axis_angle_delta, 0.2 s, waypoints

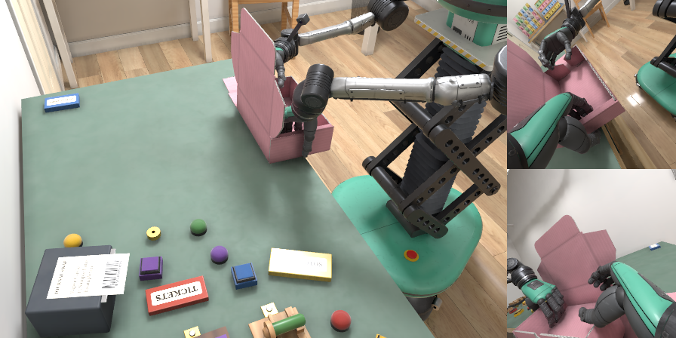R 502 -100 880, 23 94 -24, 91 -13 38, 48, tips 15 15 125, 21 78 126, 4 79 125, -12 79 122, -27 81 109. L 505 104 823, -1 16 -99, 2 99 16, 27, tips 16 -30 123, 21 -71 125, 4 -72 125, -12 -73 122, -28 -70 109. Base. Camera 886 799 1482, -26 -69 -68, -93 36 0

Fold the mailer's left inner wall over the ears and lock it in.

right position: 0.1 0.1 -1.1; rotation: 0.71 0.66 0.26 0.7; gripper: 5.1; thumb: -0.7 -0.3 -0.1; index: 0.0 0.0 0.0; ring: -0.3 -0.3 0.0; little: 0.2 -0.2 0.0
left position: 0.2 0.0 -0.1; rotation: -0.02 1.00 0.01 0.1; gripper: 2.0; thumb: 0.0 -0.3 0.0; index: 0.0 0.4 0.0; middle: 0.0 0.2 0.0; ring: 0.0 0.0 0.0; little: 0.0 0.2 0.0
base: 0.0 0.0 0.0
